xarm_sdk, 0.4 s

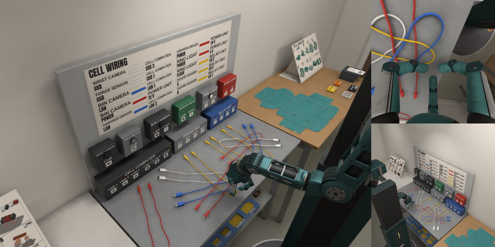R 92 -357 45, 0 0 -100, 33 94 0, 23, tips 0 -20 137, 17 10 137, -17 10 137. Base. Camera 803 -62 976, -61 -51 -61, -64 77 1
arm.set_servo_cartesian([91.8, -357.0, 44.9, -179.9, 0.2, 160.5])
arm.set_gripper_position(130)
arm.move_thumb(0.0, -19.7, 136.8)
arm.move_index(16.9, 9.8, 136.8)
arm.move_middle(-17.0, 9.8, 136.8)
base.move(0.0, 0.0, 0.0)

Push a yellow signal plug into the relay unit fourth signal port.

arm.set_servo_cartesian([92.7, -356.1, 15.4, -179.9, 0.3, 160.5])
arm.move_thumb(0.0, -19.8, 136.7)
arm.move_index(16.7, 9.5, 136.0)
arm.move_middle(-16.7, 9.5, 136.0)
